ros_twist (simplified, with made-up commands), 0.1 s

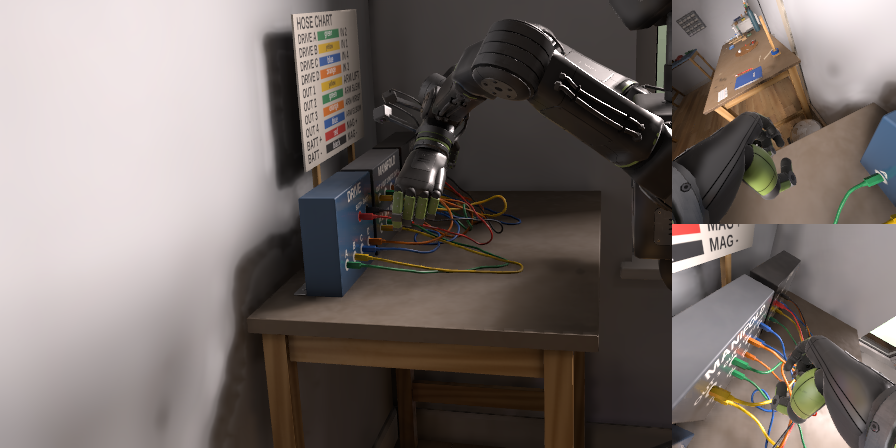R 509 -156 139, 22 5 -97, 1 -100 -5, 9, tips 18 30 107, 18 64 108, 6 43 74, -10 40 66, -21 39 60. L 469 213 138, 23 -1 -97, 1 -100 1, 9, tips 17 -30 106, 18 -64 108, 6 -43 74, -10 -40 66, -22 -40 59. Base. Camera 137 1486 504, 32 -91 -26, -95 -31 -7

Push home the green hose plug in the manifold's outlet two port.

right_twist: {linear: {x: -0.035, y: -0.068, z: 0.020}, angular: {x: -0.03, y: -0.03, z: 0.00}}
right_gripper: {position: 0.018}
right_thumb: {thumb_x: -0.005, thumb_y: -0.050, thumb_z: 0.005}
right_index: {index_x: -0.005, index_y: 0.057, index_z: 0.000}
right_middle: {middle_x: 0.000, middle_y: 0.000, middle_z: 0.000}
right_ring: {ring_x: 0.000, ring_y: 0.000, ring_z: 0.000}
right_little: {little_x: 0.000, little_y: 0.000, little_z: 0.000}
left_twist: {linear: {x: 0.000, y: 0.000, z: 0.000}, angular: {x: 0.00, y: 0.00, z: 0.00}}
left_gripper: {position: 0.018}
left_thumb: {thumb_x: -0.005, thumb_y: 0.045, thumb_z: -0.005}
left_index: {index_x: -0.010, index_y: -0.056, index_z: 0.000}
left_middle: {middle_x: 0.000, middle_y: 0.000, middle_z: 0.000}
left_ring: {ring_x: 0.000, ring_y: 0.000, ring_z: 0.000}
left_little: {little_x: 0.000, little_y: 0.000, little_z: 0.000}
cmd_vel: {linear: {x: 0.000, y: 0.000}, angular: {z: 0.00}}
